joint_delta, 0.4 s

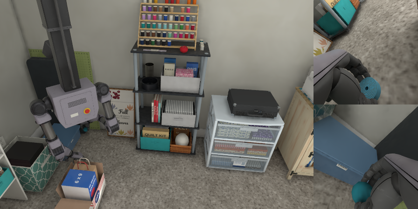R joints -16 5 95 -147 44 130, 380 -131 249, 12 -1 -99, 82 56 9, 37, tips 15 19 124, 23 71 126, 5 72 125, -13 67 121, -32 66 110. L joints -16 -4 56 -141 56 51, 150 37 71, 0 0 -100, 20 98 0, 40, tips 15 -17 124, 23 -72 125, 5 -72 125, -12 -43 56, -28 -40 51. Torso joints 8. Base. Camera -1412 301 1679, 68 -49 -55, -58 -82 1

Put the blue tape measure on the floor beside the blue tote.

R499512445517470536485t502519496i500490497m499493499r499499500l500500500 L598499255584391375485t502478495i500510498m500511496r500500500l500500500 B500500500
